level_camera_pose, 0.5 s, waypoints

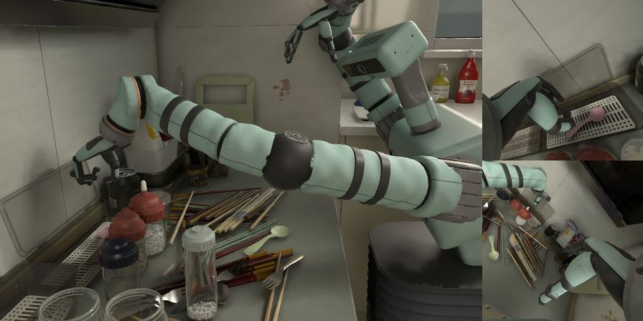R 156 56 946, 0 100 0, -99 0 14, 81, tips 13 -10 103, 18 89 104, 3 90 105. L -282 279 754, -1 98 17, 99 -2 15, 10, tips 14 -23 91, 15 -56 92, 6 -37 62. Camera 417, 0 29 96, 100 2 0
R539514487500600500401500514081t500500500i500500500m500500500 L430570439499598517599498515010t500500500i500500500m500500500

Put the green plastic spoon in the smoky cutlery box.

R539514486500600500401500514081 L452560439496599512599505491011
